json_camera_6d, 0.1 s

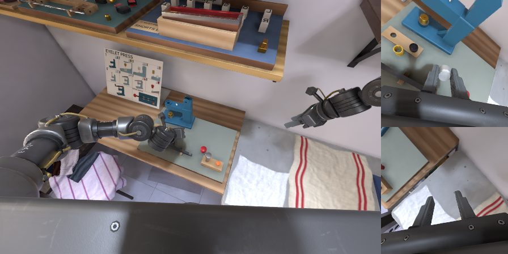R 442 -22 664, -23 26 94, 78 -52 34, 44. L -61 21 753, 22 -10 97, 97 -9 -23, 24. Base. Head 2 57. Camera 1600, 0 -54 -84
{"right": {"position": [0.442, -0.022, 0.664], "rotation": [-0.574, -0.815, 0.083, 0.785, -0.518, 0.340], "gripper": 0.044}, "left": {"position": [-0.061, 0.021, 0.753], "rotation": [-0.112, -0.991, -0.076, 0.968, -0.092, -0.233], "gripper": 0.024}, "base": [0.000, 0.000, 0.000], "head": [0.035, 0.995]}

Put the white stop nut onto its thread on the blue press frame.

{"right": {"position": [0.442, -0.022, 0.664], "rotation": [-0.574, -0.815, 0.083, 0.785, -0.518, 0.340], "gripper": 0.043}, "left": {"position": [-0.075, -0.019, 0.764], "rotation": [-0.278, -0.956, -0.094, 0.948, -0.258, -0.185], "gripper": 0.018}, "base": [0.000, 0.000, 0.000], "head": [0.037, 0.994]}
